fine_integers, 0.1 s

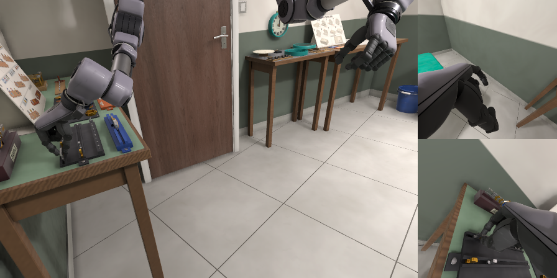R 400 -577 893, -16 -10 -98, -19 -97 13, 0, tips 15 38 124, 21 55 126, 5 44 72, -11 40 65, -27 37 58. L 608 107 1056, -28 -57 -77, -93 35 7, 32, tips 15 -14 109, 24 -79 111, 5 -43 74, -11 -40 66, -27 -38 59. Base. Camera 1064 -370 1197, -85 26 -47, 32 94 -6
40027,-57663,89299,30007,-3083,-2218,0,1495,3826,12423,2108,5466,12558,500,4352,7222,-1133,4005,6478,-2703,3747,5838,60752,10657,105615,14480,-20431,4305,3200,1517,-1393,10938,2378,-7856,11063,500,-4330,7415,-1128,-3981,6589,-2712,-3796,5921,0,0,0

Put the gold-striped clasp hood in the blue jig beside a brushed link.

40028,-57663,90299,30007,-3083,-2212,0,1566,4012,12369,2109,5284,12495,500,4348,7189,-1131,4005,6467,-2705,3748,5866,60752,10654,105618,14475,-20422,4307,3241,1525,-1385,10945,2337,-7883,11036,500,-4330,7426,-1134,-3980,6599,-2719,-3794,5929,5,-8,-1
